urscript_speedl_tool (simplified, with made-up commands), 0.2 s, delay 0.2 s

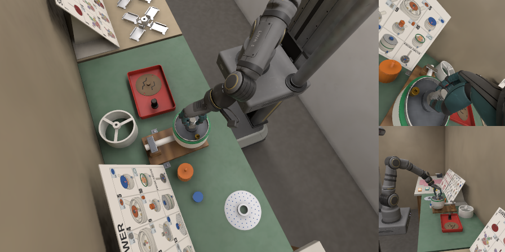R 46 649 282, 0 100 -1, -100 0 -3, 19, tips 16 23 104, 21 55 105, 4 55 104. Base. Camera 804, 5 92 38, 100 -5 0

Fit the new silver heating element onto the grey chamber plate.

speedl(in_tool([0.003, 0.004, -0.086, 0.00, 0.00, 0.00]), a=5)
rq_move(110)
set_thumb([-0.011, -0.067, 0.000])
set_index([-0.005, 0.063, 0.000])
set_middle([0.004, 0.071, 0.000])
set_base([0.000, 0.000, 0.00])
